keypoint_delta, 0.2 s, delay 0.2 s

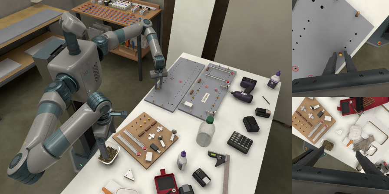R -179 806 509, 0 100 0, -13 0 -99, 122. L 78 1133 1226, 0 100 0, -97 0 -23, 28. Base. Camera 1971, -1 71 70, 100 2 0

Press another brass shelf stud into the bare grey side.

R500500500 L483463454500500505502500492 B500500500
